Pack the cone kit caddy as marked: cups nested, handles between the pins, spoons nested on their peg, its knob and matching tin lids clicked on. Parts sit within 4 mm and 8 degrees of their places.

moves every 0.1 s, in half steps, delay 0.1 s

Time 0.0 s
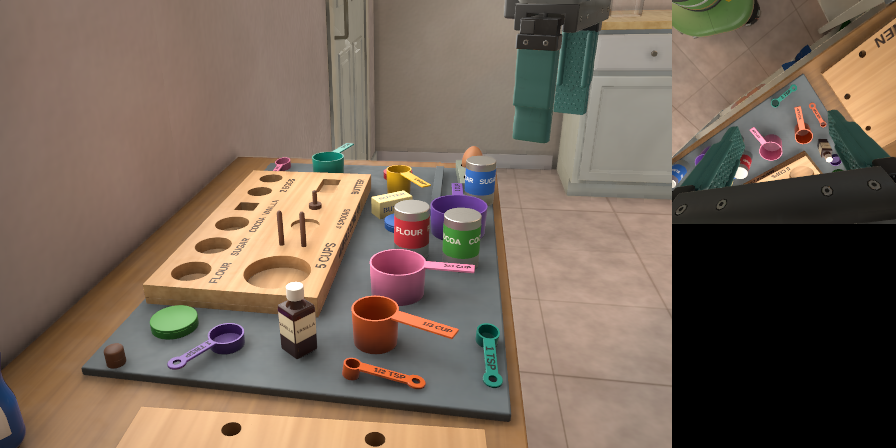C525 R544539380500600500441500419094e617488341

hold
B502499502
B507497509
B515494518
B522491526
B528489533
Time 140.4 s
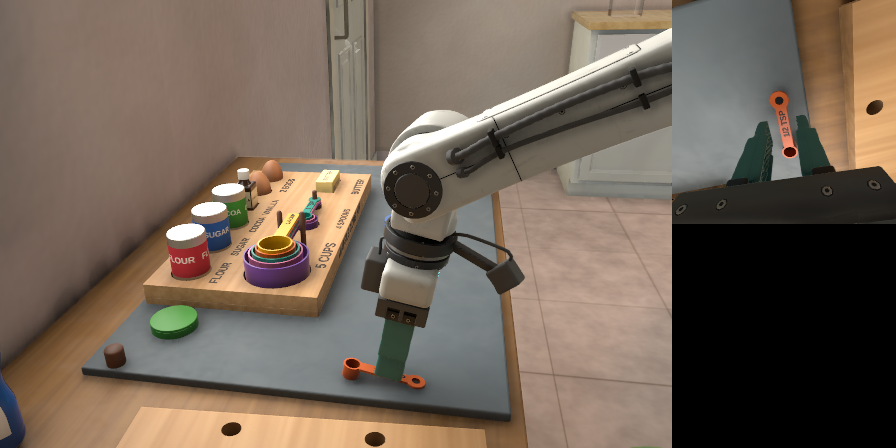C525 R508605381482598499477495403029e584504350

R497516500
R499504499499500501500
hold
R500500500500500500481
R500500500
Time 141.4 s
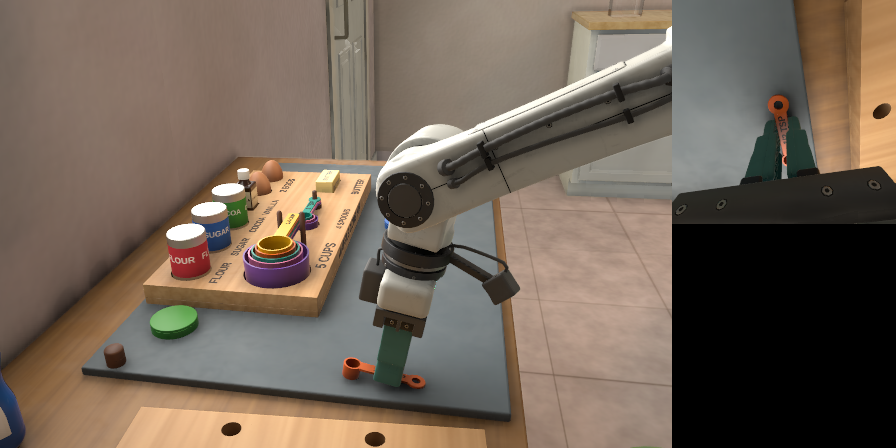C525 R508607380482598498477494403013e583506351

R496476516500492500497
R491464533499484499500
R485462555500474497500
R481464571501466496500
R481466577501464496500
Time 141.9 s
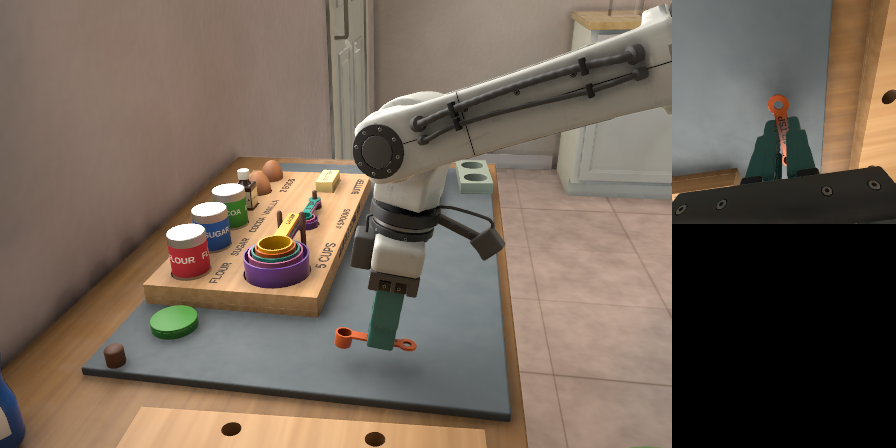C525 R505598393484599495498495400012e578508352

R480466578501464496500e442528514
R480468578501462496500e437530517
R482470580501462496500
R482472580504462496500
R480472578504462496500
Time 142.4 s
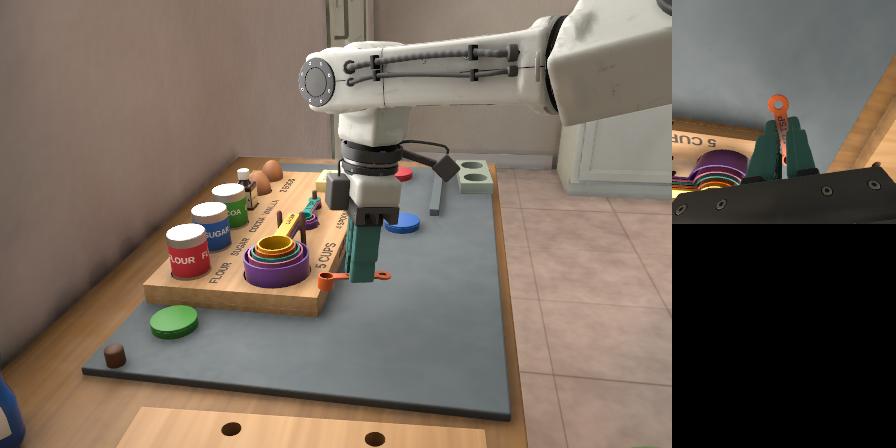C525 R500590412490599493529496404012e562517357

R480472578503464497500
R482472580503464497500
R482474580503462497500e431534545
R479476580503462497500e432532551
R479478580504462499500e433524552
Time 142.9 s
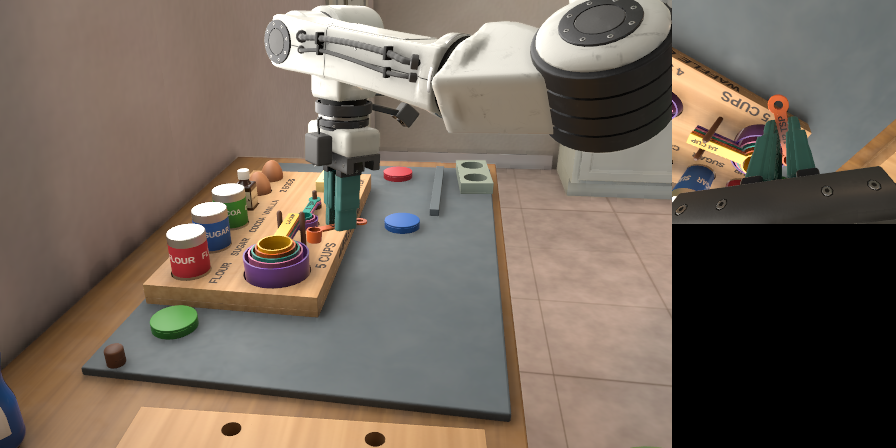C525 R495583433495600493559497420012e544527369

R482478580504462499500e427504546
R482480580504462499500e424494547
R479484580504464499500e426488548
R479492580504464499500e437498553
R479502580506462500500e453516560
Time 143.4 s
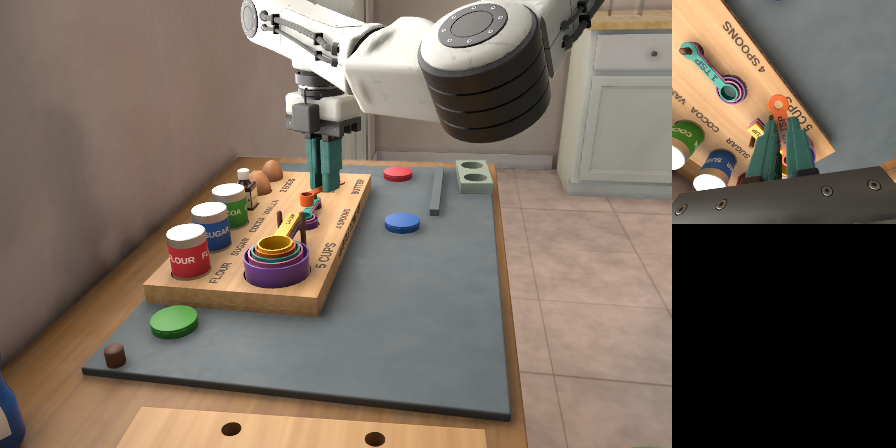C525 R489579457499600496585498447012e525527382

R482518580506462500500
R480532578504464501500
R479542577504464501500
R484542565504468501500
R488532547503478500500e492520540
